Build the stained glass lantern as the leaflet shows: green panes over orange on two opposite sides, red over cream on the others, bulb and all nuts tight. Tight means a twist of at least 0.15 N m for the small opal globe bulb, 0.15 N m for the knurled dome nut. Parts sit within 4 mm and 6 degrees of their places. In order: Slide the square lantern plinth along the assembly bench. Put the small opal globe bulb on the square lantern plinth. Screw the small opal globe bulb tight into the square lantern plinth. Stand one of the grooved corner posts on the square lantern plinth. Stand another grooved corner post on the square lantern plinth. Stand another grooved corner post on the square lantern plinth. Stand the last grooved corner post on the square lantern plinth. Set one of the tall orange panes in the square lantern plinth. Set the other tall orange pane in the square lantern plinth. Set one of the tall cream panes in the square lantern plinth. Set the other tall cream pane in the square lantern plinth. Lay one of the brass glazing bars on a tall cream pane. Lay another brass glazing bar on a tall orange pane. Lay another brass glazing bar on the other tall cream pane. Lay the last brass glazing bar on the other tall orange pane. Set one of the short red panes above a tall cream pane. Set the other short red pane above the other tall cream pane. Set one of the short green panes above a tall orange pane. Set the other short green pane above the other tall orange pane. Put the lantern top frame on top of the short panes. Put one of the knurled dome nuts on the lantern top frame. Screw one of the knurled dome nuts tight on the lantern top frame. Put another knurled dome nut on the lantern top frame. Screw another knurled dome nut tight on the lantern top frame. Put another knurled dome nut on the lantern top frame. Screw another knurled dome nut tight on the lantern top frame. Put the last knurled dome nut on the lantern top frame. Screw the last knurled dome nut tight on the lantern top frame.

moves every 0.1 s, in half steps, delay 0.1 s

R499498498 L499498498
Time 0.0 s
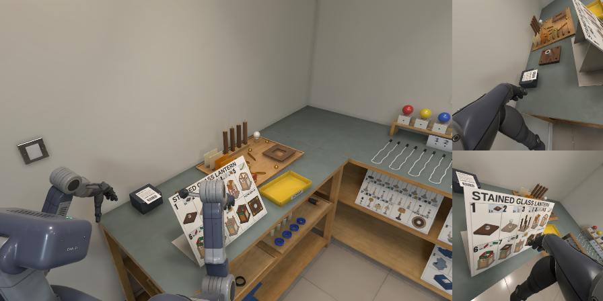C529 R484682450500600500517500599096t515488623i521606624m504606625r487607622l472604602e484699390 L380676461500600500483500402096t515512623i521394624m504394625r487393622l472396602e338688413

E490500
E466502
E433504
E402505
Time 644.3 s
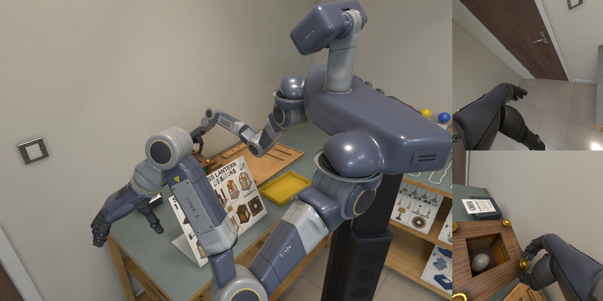C529 R451688584501600501402501520028t515525624i523568625m506569625r490540564l478540557e530650525 L443614367500600500600500506096t515512623i521394624m504394625r487393622l472396602e499626336

R503498497499448501500t500503500i500497500m500496500r500500502l501499502
R503498497500464500500t500504500i500496500m500495500
R503496497500480500500i500496500m500495500
Rt500503500i500498500m500496500
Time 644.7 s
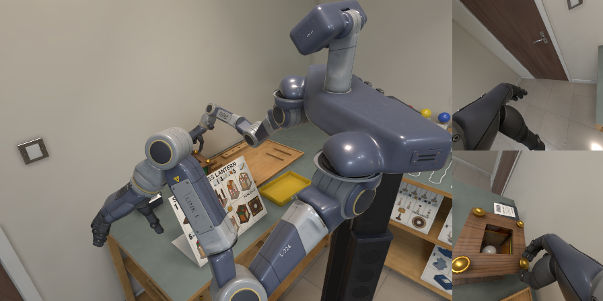C529 R451688584501600501401501486022t515528624i523566625m506565625r490540566l479539560e526642532 L443614367500600500600500506096t515512623i521394624m504394625r487393622l472396602e499626336

R503498497500504500500t500501500i500499500m499500500
R503498497500516500500t500505499i500498499m500499499r500500499l500501499
R503498497500528500500t501509498i500496499m500497499r500500497l500500497
R501498499500542500500t501510497i499495498m500496498l501500497
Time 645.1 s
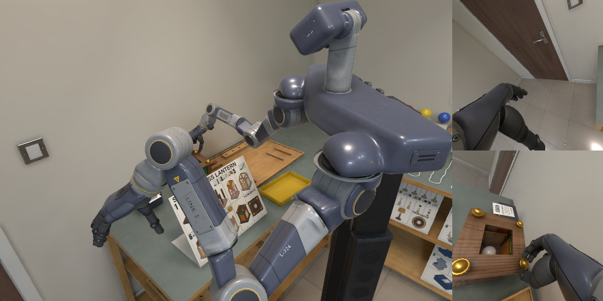C529 R451688584501600500400501492020t515529624i524565625m506563625r490540565l479539559e526642532 L443614367500600500600500506096t515512623i521394624m504394625r487393622l472396602e499626336

R501498499500556500500t502510497i499494498m500495498r500500497l501500497e522538471
R501496499501566501500i499494499r500500497l501501497
R501496499501570501500m500496499
R501496499500572500500r500500497l500500498
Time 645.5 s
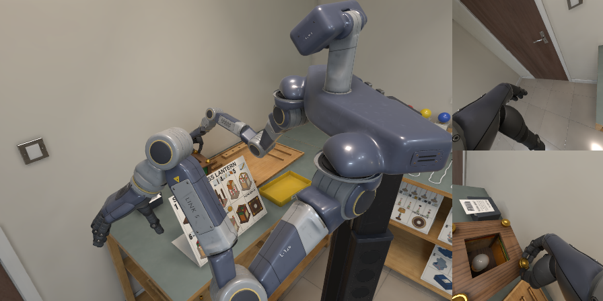C529 R451688584500600500407500536017t515531624i524565625m506561624r490540561l479540555e531650525 L443614367500600500600500506096t515512623i521394624m504394625r487393622l472396602e499626336

R501498499500574500500l500500498
R501498499500574500500r500501497l500500498
R500498500501576499500
R500498500501578499500
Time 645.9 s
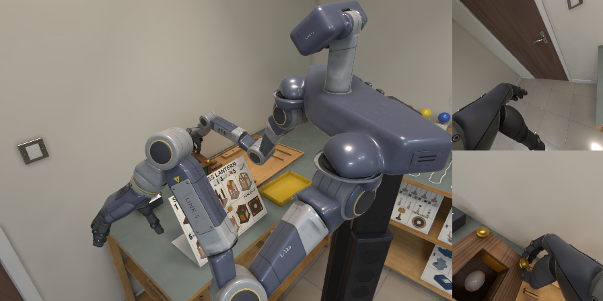C529 R451688584500600499440501580017t514530624i524564625m506560624r490541558l479540553e529655518 L443614367500600500600500506096t515512623i521394624m504394625r487393622l472396602e499626336

R500496500500580500500t503511497m500498499r500501498l500501499
R500498500500584500500e448470506
R500498503501586499500
R500496503500582497500t504511498r499502499l500501499
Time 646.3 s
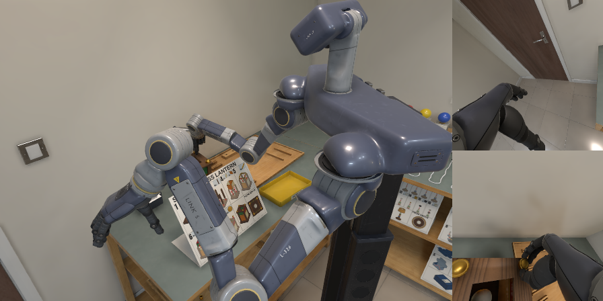C529 R451688583500600499497501600017t514529624i524563625m506560624r490542556l479541551e521653517 L443614367500600500600500506096t515512623i521394624m504394625r487393622l472396602e499626336

R500496503499574499500
R500496503500560500500
R501496501501546499500t506513497i499497499m500499500
R501498501501530499500
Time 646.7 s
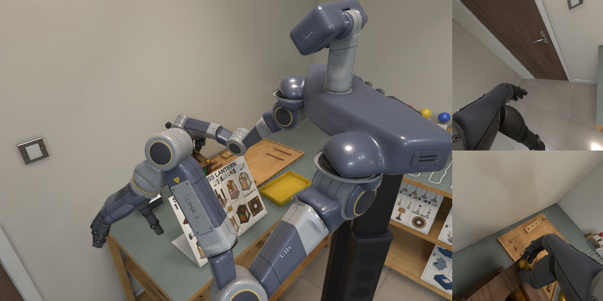C529 R451688583500600500546500589018t513528624i523562625m506560624r490543556l478542551e508642518 L443614367500600500600500506096t515512623i521394624m504394625r487393622l472396602e499626336

R503498503500518500500
hold
hold
R503500500
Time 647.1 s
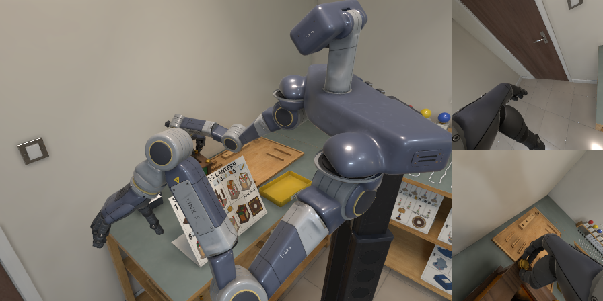C529 R451688583500600500556500583018t514529624i523563625m506560624r490543556l478542551e503638519 L443614367500600500600500506096t515512623i521394624m504394625r487393622l472396602e499626336

hold
hold
hold
R502498504500496500500t505510498
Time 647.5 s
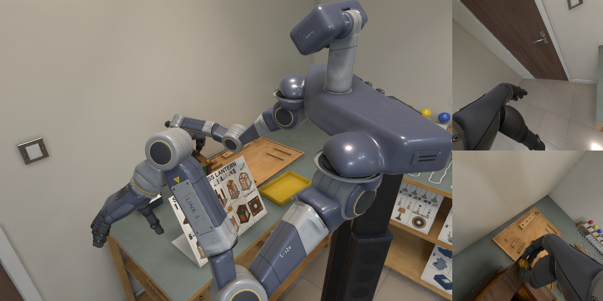C529 R451688583500600500556500583018t515529624i523563625m506560624r490543556l478542551e504638518 L443614367500600500600500506096t515512623i521394624m504394625r487393622l472396602e499626336

R500498506499492499500t502504499i500498500m500499500
R500498506499480499500t500499500i500501500m500501500
R502498504500466500500t500499500i500502500m500502500
R501500501500444500500t501498500i500504500m500503500
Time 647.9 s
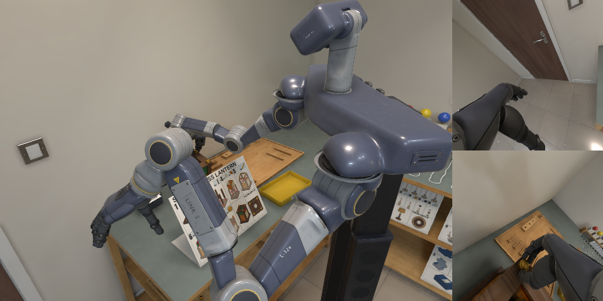C529 R451688584500600500547500588021t514526625i523563625m506561625r490543556l478542551e505640518 L443614367500600500600500506096t515512623i521394624m504394625r487393622l472396602e499626336

R503500500499426499500t501498500m500504500
R506500497499414499500m500503500
R506498497499408501500i500501500
R503498497499408501500m500501500
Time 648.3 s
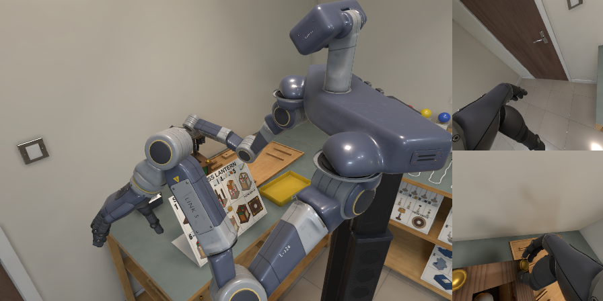C529 R451688584501600500491500600027t515524625i523567625m506565625r490543556l478542551e518651517 L443614367500600500600500506096t515512623i521394624m504394625r487393622l472396602e499626336

R501498499500412500500t500501499i500501500m500502500r500499502l500499501e547514509
R501500499500414500500t500501500r500498506l501498505
R501500499499414501500m500502501r500498504l500499504
R501500499499416501500r500498506l501499506
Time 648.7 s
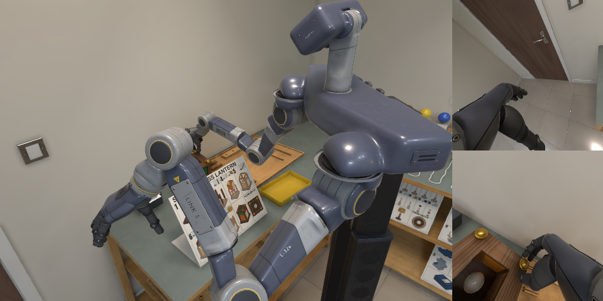C529 R451688584501600500431501573028t515525624i523568625m506567625r490542559l478540554e528655518 L443614367500600500600500506096t515512623i521394624m504394625r487393622l472396602e499626336

R503498500499420501500r500499505
R501498499499422501500l501499504
R503498497499424501500l500500502
R503498497499436501500r500500501l500500501
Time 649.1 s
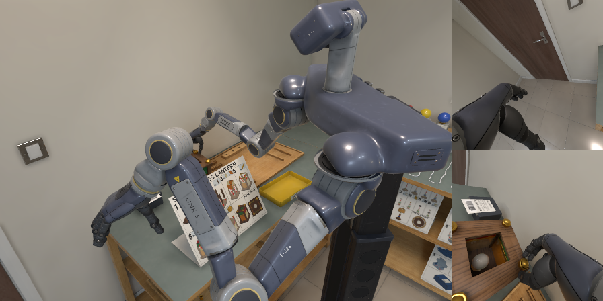C529 R451688584501600501402501520028t515525625i523568625m506568626r490540565l479539559e530650525 L443614367500600500600500506096t515512623i521394624m504394625r487393622l472396602e499626336

R501496499499448501500t500506500i501496500m500495500r500500501
R503496497500464500500m500494500
R503496497500482500500t500506500i500495500
R503498497t500503499i499499500m500499499
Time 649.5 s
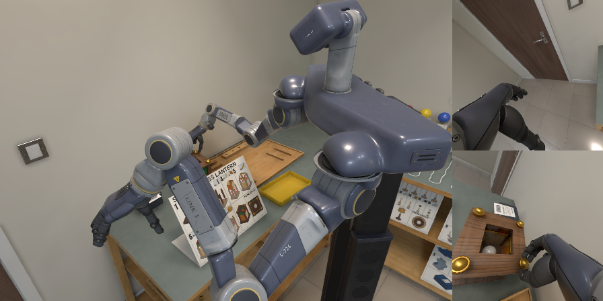C529 R451688584501600501401501486020t515529625i524565626m506563626r490540566l478539559e526642532 L442614367500600500600500506096t515512623i521394624m504394625r487393622l472396602e499626336

R503498497500504500500t501507498i499497499m500498499r500500498l500500499
R503498497500516500500t501511496i499496498m500497498r500500497l501500497
R501498499500526500500i499495498m500496498
R501498499500542500500t502511497i499493498m500495498r500500497l501501497
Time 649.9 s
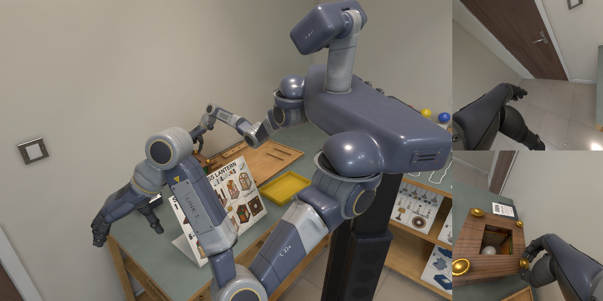C529 R451688584501600500400501493018t514531624i524565625m506563625r490540564l479539557e526642531 L443614367500600500600500506096t515512623i521394624m504394625r487393622l472396602e499626336

R501496499501558501500r500500497
R501496499501566501500l500500498e520538467
R501498499500568500500r500500497l500500498
R501498499500570500500
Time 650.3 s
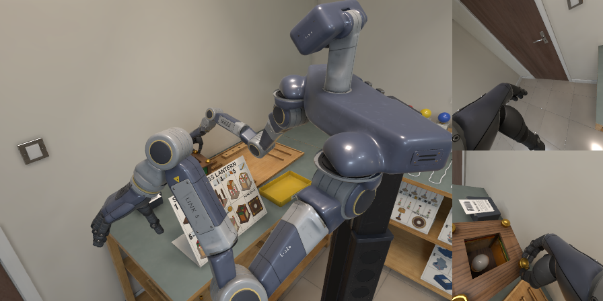C529 R451688584500600500407500536017t514530624i524564625m506561624r490540561l479540555e530650525 L443614367500600500600500506096t515512623i521394624m504394625r487393622l472396602e499626336

R501496499500574500500t502512497m500497499r500501497l500501498
R500498500500576500500
R500498500501576499500
R500496500501578499500i499495499r500501499l500501498
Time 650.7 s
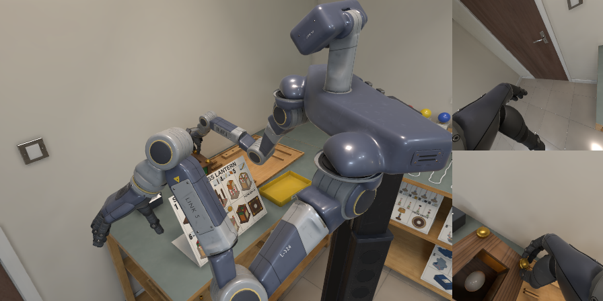C529 R451688583500600499440501580017t514530624i524563625m506561624r490541558l478541553e529655518 L443614367500600500600500506096t515512623i521394624m504394625r487393622l472396602e499626336

R501498501500580500500
R501498501500582500500
R501498501501584499500r500501499
R500498503501582499500
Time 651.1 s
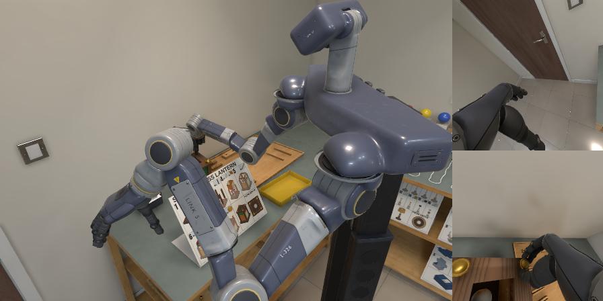C529 R451688583500600499497501600017t513529624i523563625m506561624r490542557l478542551e520653516 L443614367500600500600500506096t515512623i521394624m504394625r487393622l472396602e499626336

R502496504501576499500
R503496503499562499500t506513497i500497499r499501499
R503496503499548499500
R503496503500530500500
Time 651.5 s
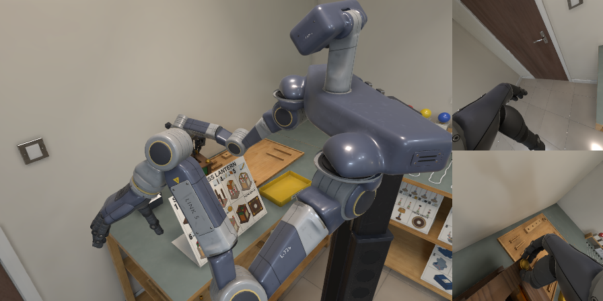C529 R451688583500600499546501589018t512529624i524562625m506561624r490543556l478542551e507643517 L442614367500600500600500506096t515512623i521394624m504394625r487393622l472396602e499626336

R503496503500516500500
R503496503500508500500
hold
hold
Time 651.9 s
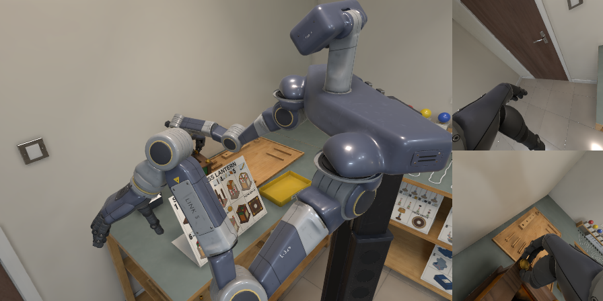C529 R451688583500600500556500583018t513529624i524562625m506561624r489543556l478542551e503638518 L443614367500600500600500506096t515512623i521394624m504394625r487393622l472396602e499626336

Rt507514496m499498499e499490510
Re503488517
Re505486521
Re505484524
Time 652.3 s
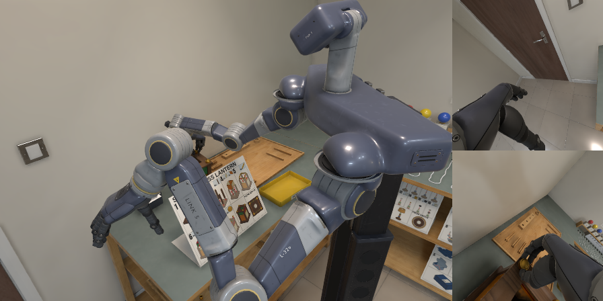C529 R451688583500600500556500583017t514529624i524563625m506561624r489543556l478542551e504637520 L443614367500600500600500506096t515512623i521394624m504394625r487393622l472396602e499626336

Re506482522
Re506482522
Re503480523
Ri499495499m500499500e503478523
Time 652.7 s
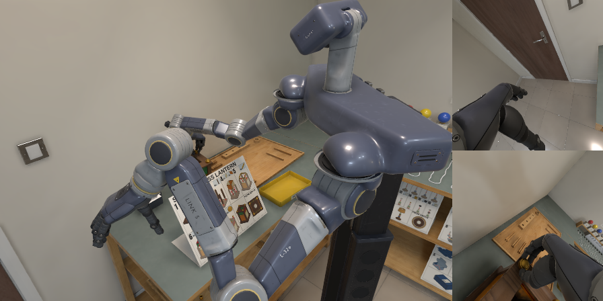C529 R451688583500600500556500583017t514530624i524563625m505561624r489543556l478542551e506635524 L443614367500600500600500506096t515512623i521394624m504394625r487393622l472396602e499626336

Re503478523
hold
hold
Re496488507
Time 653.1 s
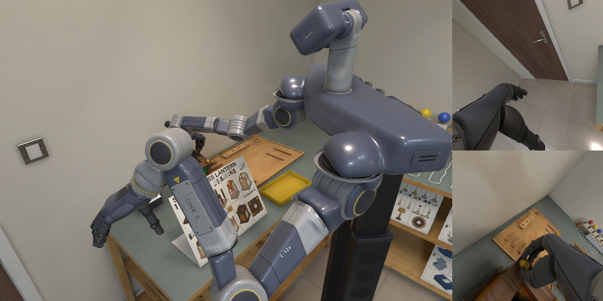C529 R451688583500600500556500583018t514530624i524563625m505561625r489543556l478542551e508632528 L443614367500600500600500506096t515512623i521394624m504394625r487393622l472396602e499626336

R504498504
hold
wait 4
R503500500500500500500
hold
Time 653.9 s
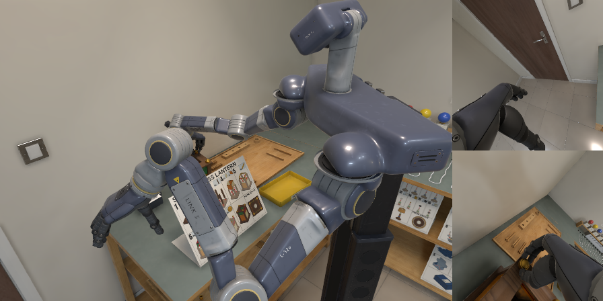C529 R451688583500600500556500583017t514530624i524563625m505561625r489543556l478542551e508631529 L443614367500600500600500506096t515512623i521394624m504394625r487393622l472396602e499626336

hold
hold
R504498504499496499500t503508498i499497499
R504496504499492499500t500501500i500499500m500499500
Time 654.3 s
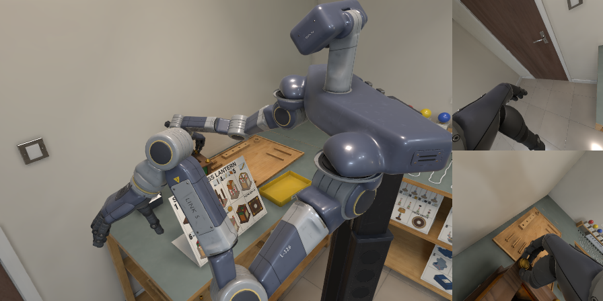C529 R451688583500600500556500583017t515530624i524563625m505562625r489543556l478542551e508632529 L443614367500600500600500506096t515512623i521394624m504394625r487393622l472396602e499626336

R504498504499482499500t500499500i500501500m500501500
R504498504499470499500t500498500i500503500m500503500
R506498503500446500500t501498500i500504500m500504500
R506498500500424500500t501499500i500504500m500504500
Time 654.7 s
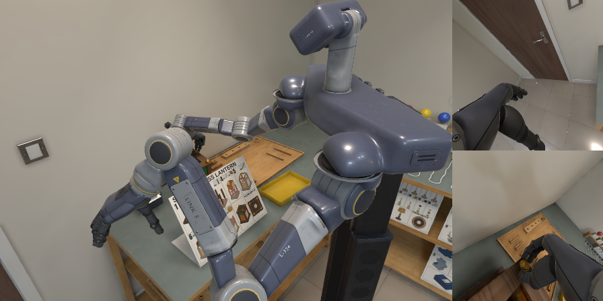C529 R451688584500600500544500590022t514527625i524564625m505563625r489543556l478542551e513634530 L442614367500600500600500506096t515512623i521394624m504394625r487393622l472396602e499626336

R504498498499406499500t500500499e592538513
R504500498499396499500t500500499
R503500497500396500500e584518511
R503498497499402501500
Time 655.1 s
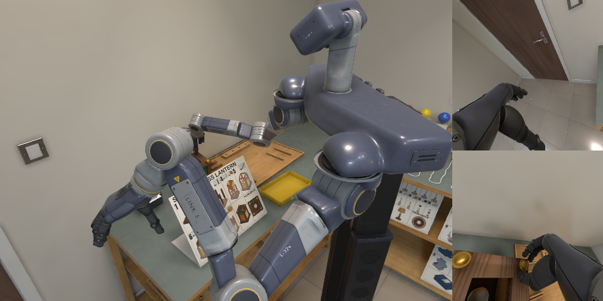C529 R451688584501600500469500595027t515525624i524568625m505567625r489543556l478542551e532643533 L443614367500600500600500506096t515512623i521394624m504394625r487393622l472396602e499626336

R503498497499408501500m500501500r500499502l500499501
R501498499499414501500r501497503l501498505
R503498500499418501500m501501500r500498506l500499504
R503498500499422501500t500500501m501501500r500499504l501498504
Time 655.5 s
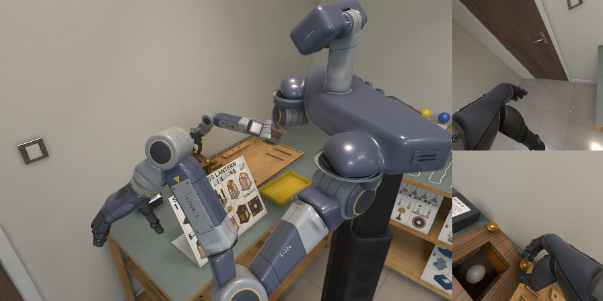C529 R451688583501600500416501554028t515525624i524568625m505567625r490541558l478540553e543643536 L443614367500600500600500506096t515512623i521394624m504394625r487393622l472396602e499626336

R504498501499426501500l501499504e486468520
R503498500499430501500r500500502l501499504
R501496499500442503500r500500502
R501496496500456503500t500505500i500496500m500496500r500500504l500500502
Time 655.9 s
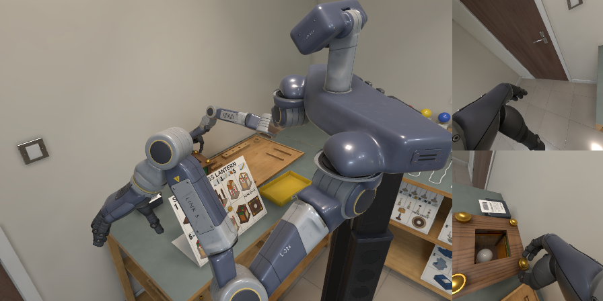C529 R451688584501600500400501509028t515525625i524568625m506568625r490540562l479539558e540637540 L443614367500600500600500506096t515512623i521394624m504394625r487393622l472396602e499626336

R503496497500472500500t500506500i500495500
R503496497500484500500t500506500i500495500m500495500
R503498497500496500500t500502499i500499500m500500499
R501498499500504500500t501506498i499498499m500499499r500500499l501501499
